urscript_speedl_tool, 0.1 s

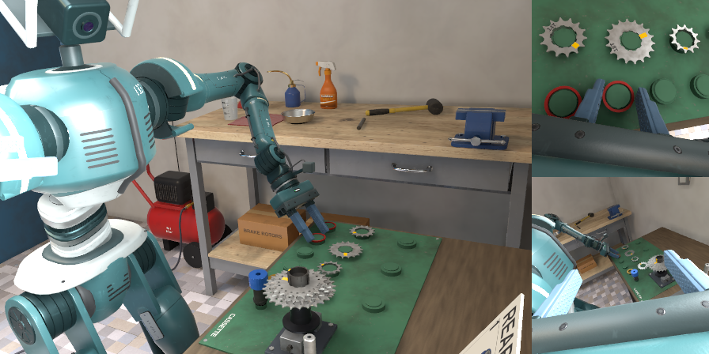R -297 146 554, 73 19 66, 66 6 -75, 110. L 81 511 1027, 47 74 -49, -73 1 -69, 42. Base. Camera 536, -3 33 94, 100 7 0

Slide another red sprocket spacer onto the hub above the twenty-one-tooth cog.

speedl(in_tool([0.000, 0.000, 0.000, 0.00, 0.00, 0.00]), a=5) # right
rq_move(0) # right
speedl(in_tool([0.000, 0.000, 0.000, 0.00, 0.00, 0.00]), a=5) # left
rq_move(178) # left
set_base([0.000, 0.000, 0.00])
